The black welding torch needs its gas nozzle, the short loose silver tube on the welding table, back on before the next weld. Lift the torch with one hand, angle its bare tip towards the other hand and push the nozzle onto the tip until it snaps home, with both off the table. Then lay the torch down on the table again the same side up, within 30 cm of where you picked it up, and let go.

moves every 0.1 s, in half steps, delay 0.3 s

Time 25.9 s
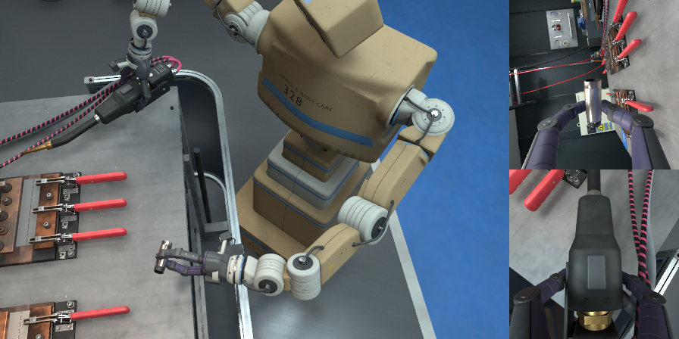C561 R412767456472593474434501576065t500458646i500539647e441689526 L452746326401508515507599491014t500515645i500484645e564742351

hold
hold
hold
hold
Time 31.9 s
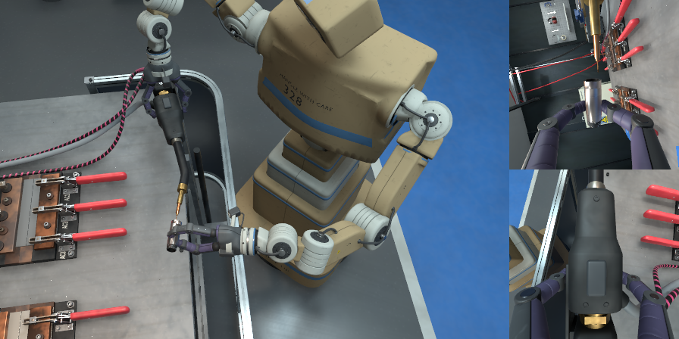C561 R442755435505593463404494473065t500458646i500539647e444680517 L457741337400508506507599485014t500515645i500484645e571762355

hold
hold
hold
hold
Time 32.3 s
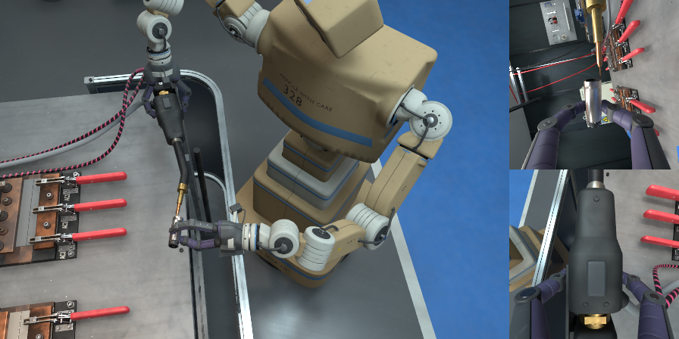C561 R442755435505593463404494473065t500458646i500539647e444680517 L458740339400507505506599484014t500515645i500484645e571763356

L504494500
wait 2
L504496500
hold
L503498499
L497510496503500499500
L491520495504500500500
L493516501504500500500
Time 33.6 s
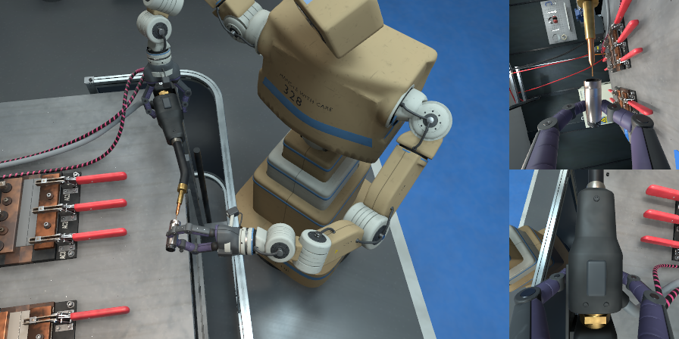C561 R441755434505593463404494473065t500458646i500539647e444680517 L456743338400507505506599487014t500515645i500484645e570763356

L505500534
L505500534
L506500532
L506500528
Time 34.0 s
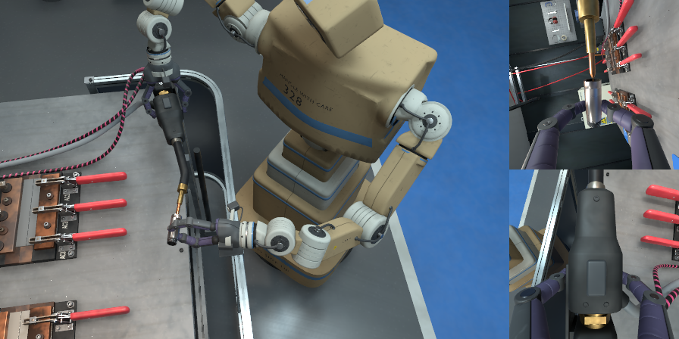C561 R442755435505593463404494473065t500458646i500539647e444680517 L457744342400507505506599487014t500515645i500484645e571766358

L505498521
L504498513
L504498509
hold
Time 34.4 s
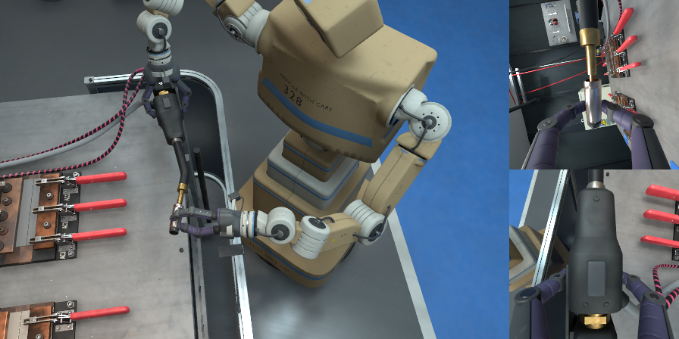C561 R442755435505593463404494473065t500458646i500539647e444680517 L457745349400507505506599487014t500515645i500484645e571770361

L505496503
hold
hold
L504496505
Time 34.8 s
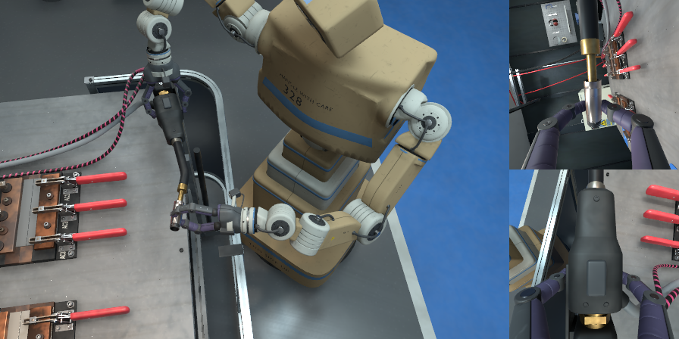C561 R442755435505593463404494473065t500458646i500539647e444680517 L457745351400507505506599487014t500515645i500484645e571771362

L506496510
L509496514
L511496514500498500500
L512498515500496500500
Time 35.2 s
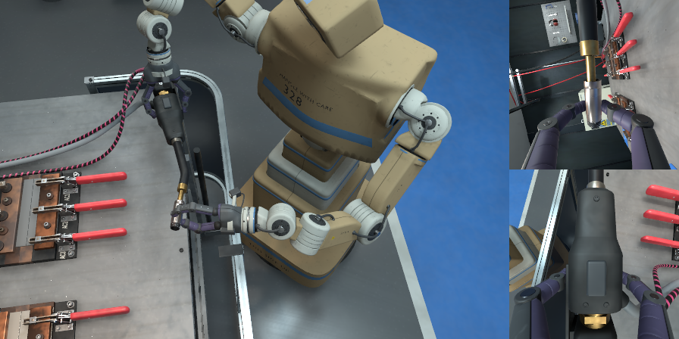C561 R442755435505593463404494473065t500458646i500539647e444680517 L457745351400507505506599487014t500515645i500484645e571771362

L515498519502496501500
L515498519501496503500
L514498521499496502500
L511498522
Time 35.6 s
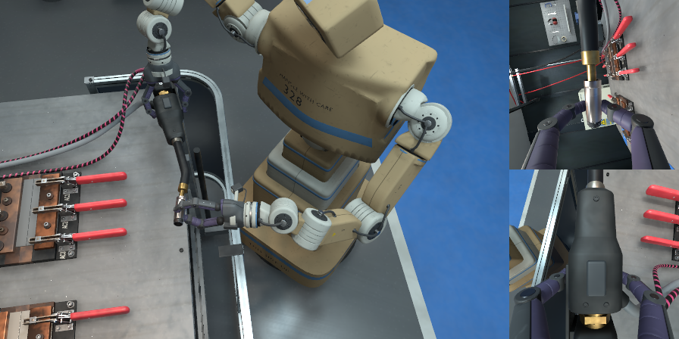C561 R442755435505593463404494473065t500458646i500539647e444680517 L459745354400507503507599487014t500515645i500484645e572773364

L510500525499498497500
L508498524499498484500
L505496521499498470500
R502484496497506501500 L503490515500498462500
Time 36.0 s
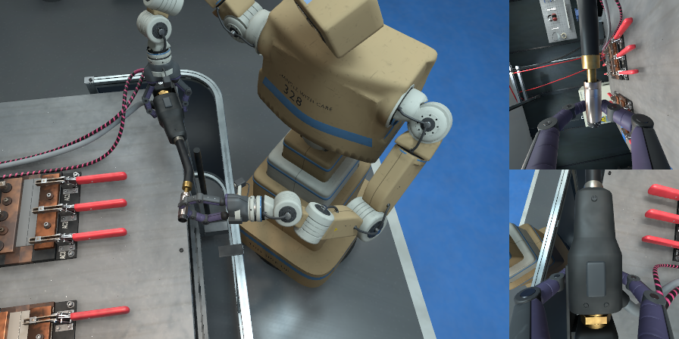C561 R442755435505593464404494471065t500458646i500539647e444680517 L461745357400507500507599487014t500515645i500484645e573776366

L503492515499498459500
L503492517499498459500i500542471
L501492516499496459500e447386473
L501492516500496457500e454370472
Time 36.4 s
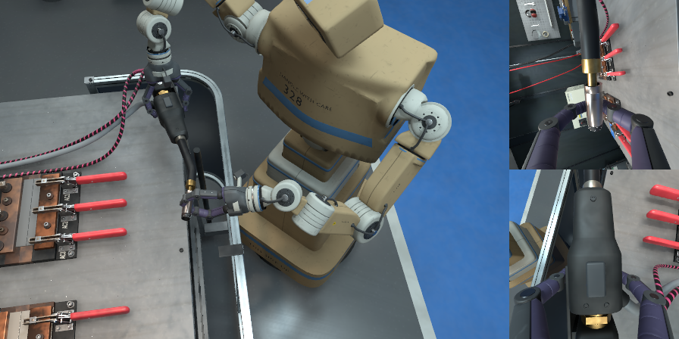C561 R442756435506593464405494470065t500458646i500539647e443680517 L462745358404526497526596488011t500515645i500487644e569769363

L505492507500496462500t500478487i500529480e471374474
L509494505499498488500e507442474
L509498505500502518500t500510505i500492507e540526475
R502486501 L511504505501506534500i500494506
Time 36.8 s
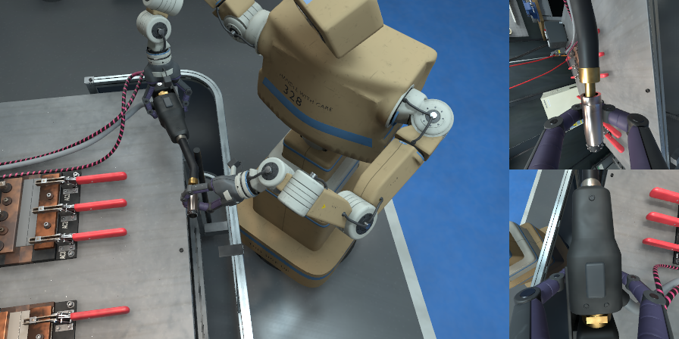C561 R442755435506593463405494469065t500458646i500539647e443680517 L461746360413549495549586488000t500505641i500498639e559749357

L510504507500506538500i500496505
L508500506501506541500t500491497i500511495
L508500506501506541500t500476488i500531480
L507498504499504529500t500466478i500543464
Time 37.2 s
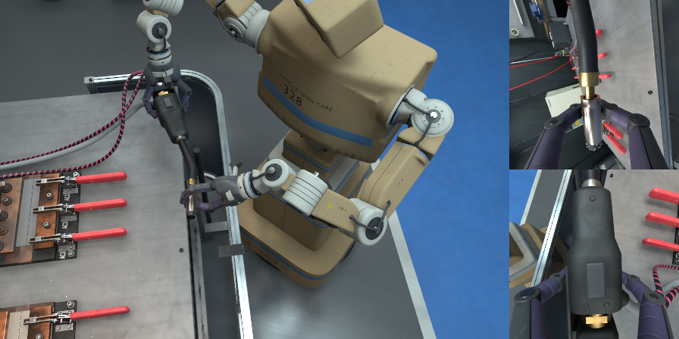C561 R442755435506593463405494470065t500458646i500539647e443680517 L461746361409542496542590488006t500513646i500491646e564748352

Lt500470481i500542467
L507496499500500504500i500536472
Lt500477485
Lt500503502i500502500
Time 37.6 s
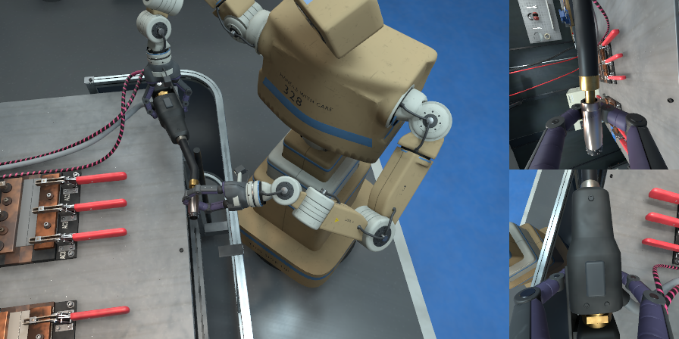C561 R442755435506593463405494469065t500458646i500539647e443680517 L461746362402521499521597487000t500504642i500497643e574765355

R504486502500500500500 L504496500t500492496i500520489
Lt500481488i500534475
Lt500475483i500538469
Lt500475483i500538469
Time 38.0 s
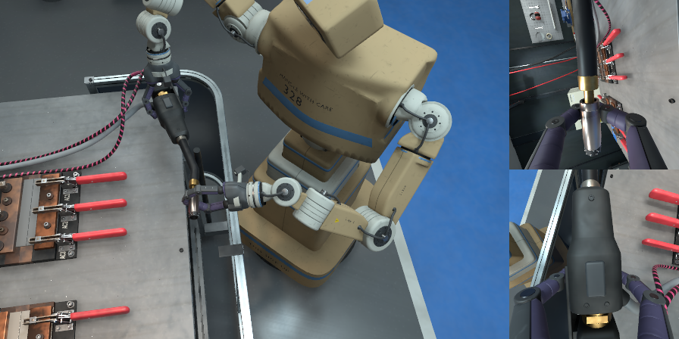C561 R442755434506593463405494469065t500458646i500539647e443680517 L461746362402521499521597487000t500505643i500495644e574766356

hold
Lt500478486i500534474
R503486504 L504496502500502504500t500493497i500514493
L500496500500504509500t500508503i500493502
L497496501500506513500t500520503i500480502
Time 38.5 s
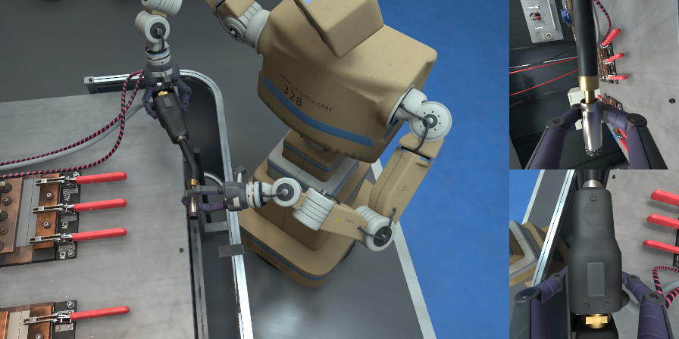C561 R442755434507593463406494467065t500458646i500539647e443680517 L461746362402520499520597487000t500505642i500496644e574766356

L496498500499506515500t500520503i500479502
L495498497500506513500t500516501i500482501
L496498494501504512500t500509500
L500494491500502509500t500505499
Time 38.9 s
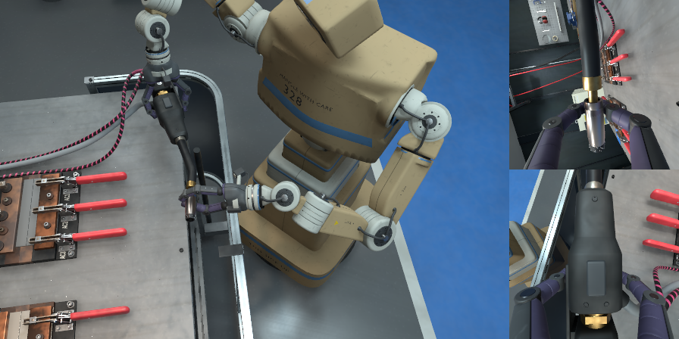C561 R442755435507593463405494468065t500458646i500539647e443680517 L460746362401514502514598487015t500518646i500486646e575768357

L503496486
L503494481
L505494478t500499500
L505494478t500498500
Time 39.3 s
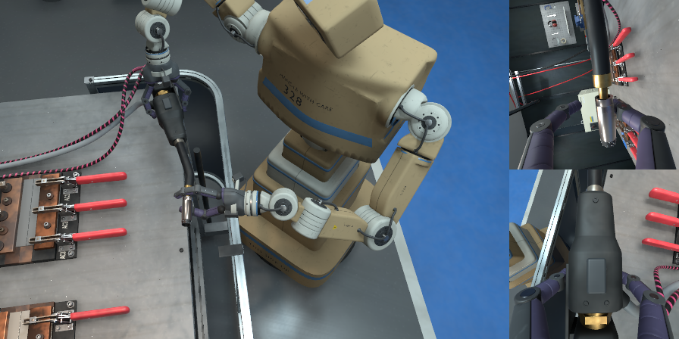C561 R442755435507593463405495469065t500458646i500539647e443680517 L459746361400508504507599487041t500531646i500473646e577771358

L505492482t500497500
L505494489t500497500
L505496496t500497500
Lt500497500
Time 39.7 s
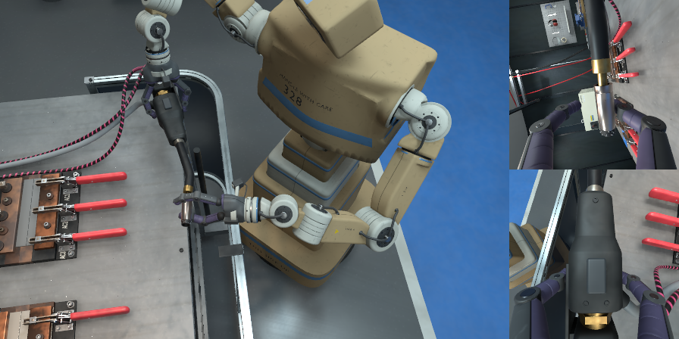C561 R442755435507593463405495469065t500458646i500539647e443680517 L459745356400507504507599487041t500531646i500473646e577770357

hold
hold
L504504500504500502500
L505510498506502501500
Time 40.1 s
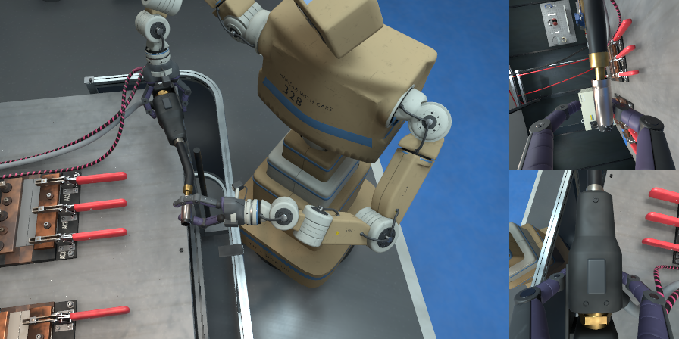C561 R442755435507593463405495469065t500458646i500539647e443680517 L459745355400507504507599487039t500528646i500473646e577769356

L507516499507504499500
L507516499507504499500
L505512498507502499500
L505508498506502501500t500500501
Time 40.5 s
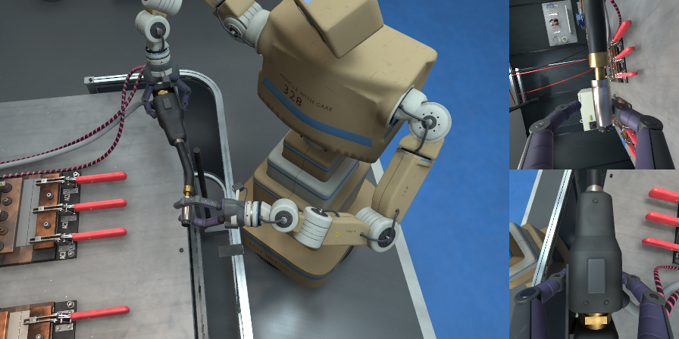C561 R442755435507593463405495469065t500458646i500539647e443680517 L459747355400507505506599489038t500527646i500473646e578770357

L504502500504502500500
L504500500
Lt500499500
hold
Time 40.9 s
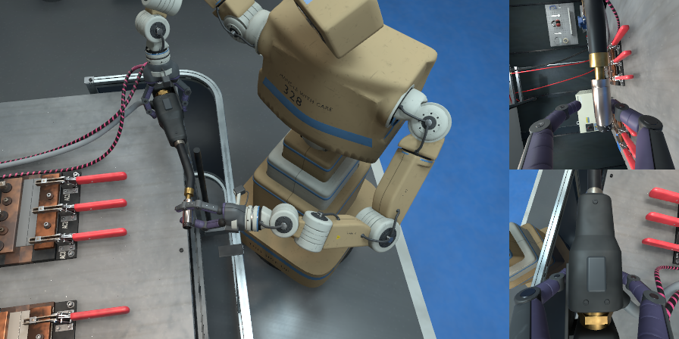C561 R442755435507593463405495469065t500458646i500539647e443680517 L460750355401507508507600494038t500528646i500473646e579771357

hold
L513502502504498500500t500495499i500505500
L521508502507494499500
L521508502507494499500t500499499
L518508500506494501500t500495499i500505499
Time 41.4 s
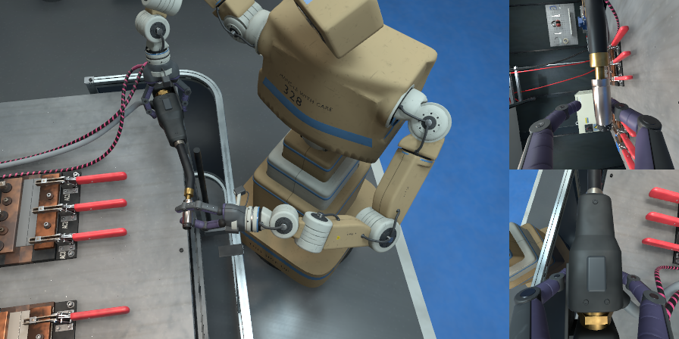C561 R442755435507593463405495469065t500458646i500539647e443680517 L460750355401507508507600494038t500528647i500473646e579771357

L511504501t500487496i500515495
L508500502t500480493i500525490
Lt500502501i500497501
Lt500506502i500493503
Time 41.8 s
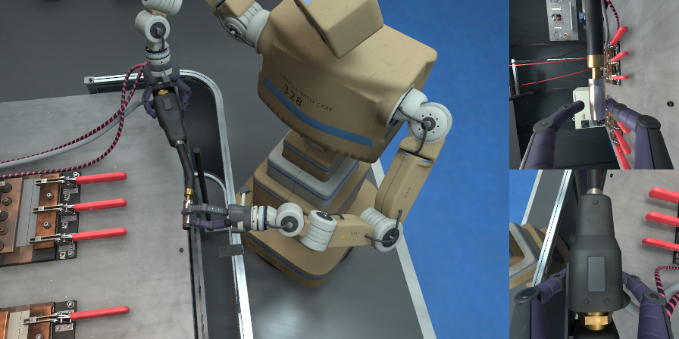C561 R442755435507593463405495469065t500458646i500539647e443680517 L463753355400508504507600499030t500524646i500478646e582774359

Lt500507502i500492503
hold
Lt500501500i500499500
Lt500495500i500506500
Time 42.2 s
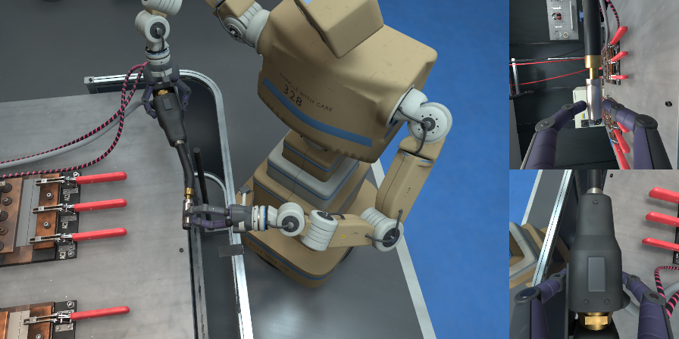C561 R442755435507593463405495469065t500458646i500539647e443680517 L463753355400507504507600500022t500521646i500481646e582775359

Lt500494500
Lt500494500i500506500
Lt500494499i500506499
Lt500494499i500506499
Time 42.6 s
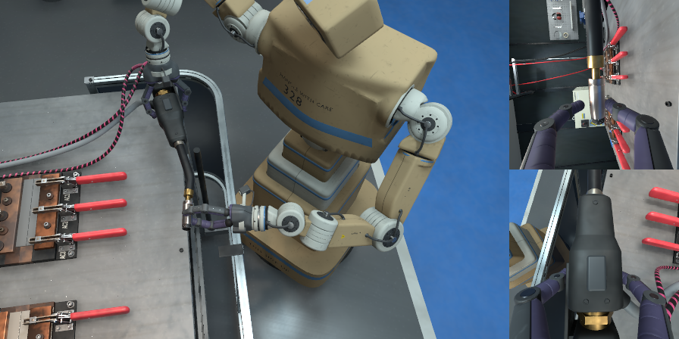C561 R442755435507593463405495469065t500458646i500539647e443680517 L463753355400507504507600500027t500523646i500479647e582775359

Lt500498499i500503499
Lt500485494i500522490
Lt500473486i500538477
Lt500466480i500546467
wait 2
Lt500477488i500535480
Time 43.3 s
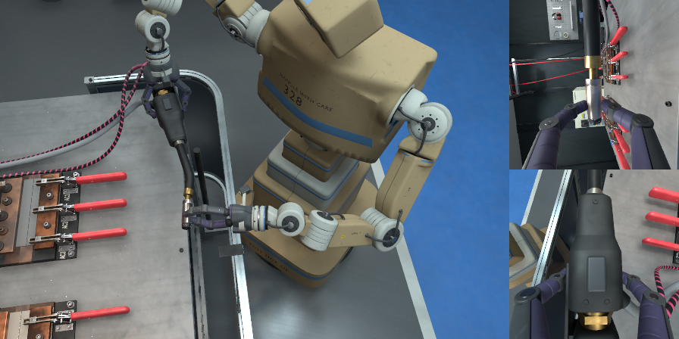C561 R442755435507593463405495470065t500458646i500539647e443680517 L463753355400507504507600500015t500517646i500485646e582775359

Lt500493498i500511496
Lt500502500i500499500
Lt500504500i500497500
Lt500504500i500496500
hold
Lt500502500i500498500
hold
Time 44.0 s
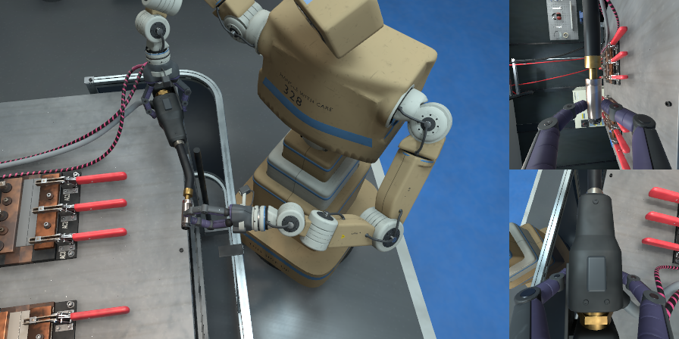C561 R442755435506593463405495470065t500458646i500539647e443680517 L463753355400507504507600500019t500519645i500483647e582775359

L502496501
L499496502
L497496501
hold
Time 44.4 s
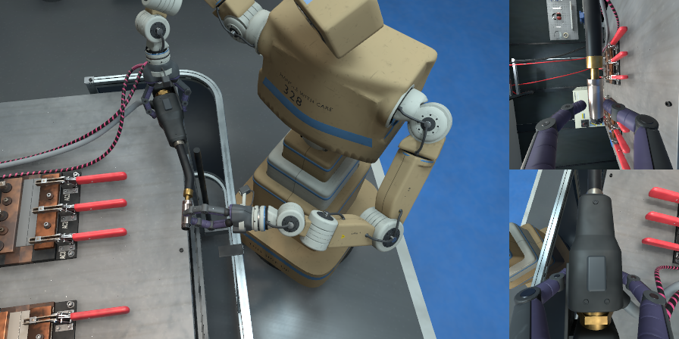C561 R442755435506593463405495470065t500458646i500539647e443680517 L463753355400507504507600500024t500522645i500480647e582775359

L502496501t500499500
Lt500502501i500501500
Li500505500
hold
Li500505500
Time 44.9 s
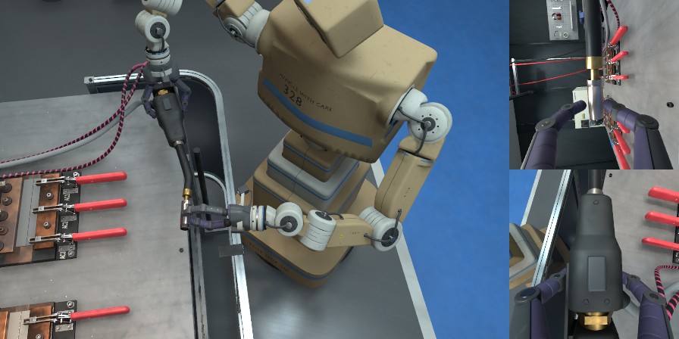C561 R441755435506593463405495470065t500458646i500539647e443680517 L462753355400507504507600500024t500521645i500480647e581775359

Li500505500
Li500505500
Li500505500
Li500503500
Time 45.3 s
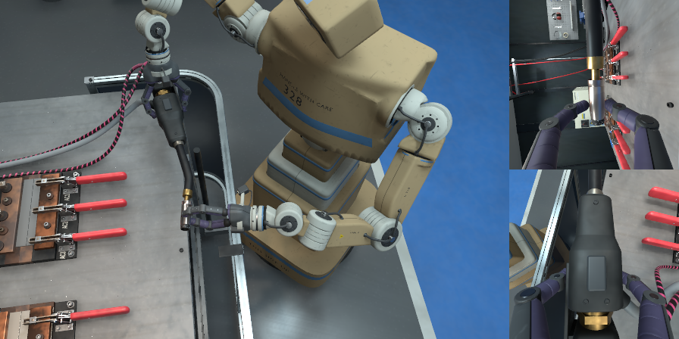C561 R441755435506593463405495470065t500458646i500539647e443680517 L462753355400507504507600500022t500524646i500485647e581775359

Lt500485495i500519491
Lt500472487i500535477
Lt500464481i500543466
Lt500466482
Li500543466
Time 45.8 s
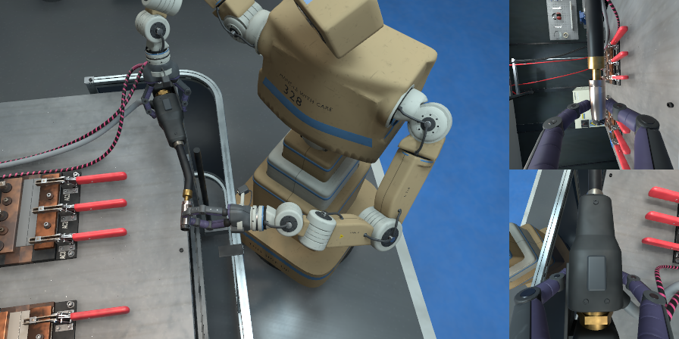C561 R441755435506593463405495470065t500458646i500539647e443680517 L462753355400507504507600500017t500524646i500489647e581775359

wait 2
Lt500476490i500533479
Lt500493498i500511496
Lt500501500i500499500
Lt500503500i500497500
Lt500503499i500497499
Lt500502500
hold
Lt500501500i500499500
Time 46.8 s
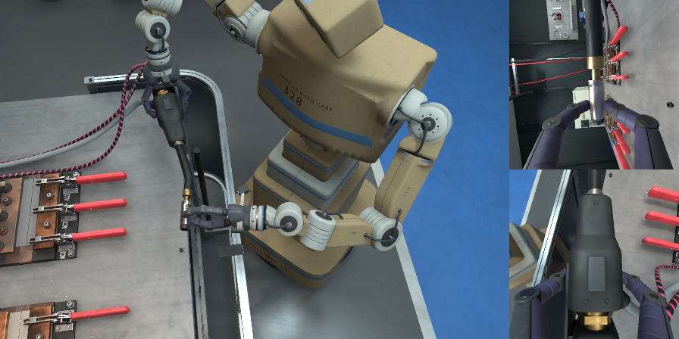C561 R441755435506593463405495470065t500458646i500539647e443680517 L462753355400507504507600500018t500523645i500488647e581775359

L504496502501500498500
L502494501499500488500
L500492500499500479500
L497492501499500470500
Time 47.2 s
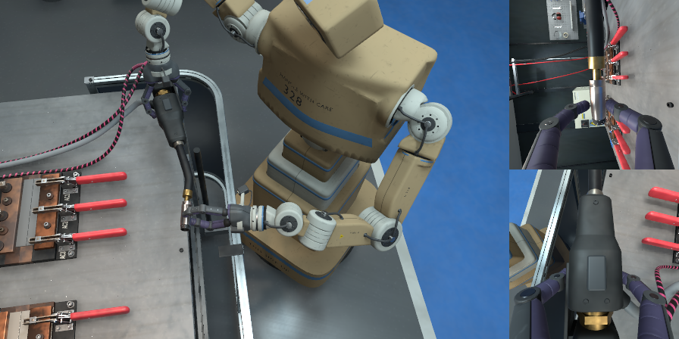C561 R441755435506593463405495470065t500458646i500539647e443680517 L462753355400507504507600500023t500525645i500486646e581775359

L499494502499500468500
L500492500498500470500t500499500
L502492501498500477500
L502494501499500484500
